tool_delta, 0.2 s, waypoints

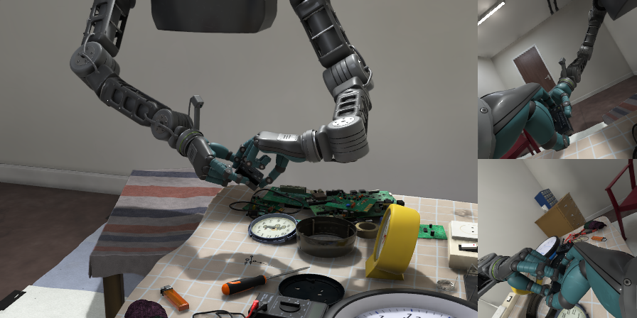R 14 431 1261, 93 34 -16, -20 10 -97, 33, tips 13 13 124, 13 77 125, 7 45 63, -10 43 56. L 22 434 1270, -56 80 22, 80 59 -11, 33, tips 15 -13 124, 15 -80 125, 6 -43 67, -10 -40 59. Base. Camera 582, 0 30 95, 100 0 0

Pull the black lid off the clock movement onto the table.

R500500500500500500485t503536491i506465489m500500500r500500500 L500500500500500500485t501488499i501511499m500500498r500500499 B500500500
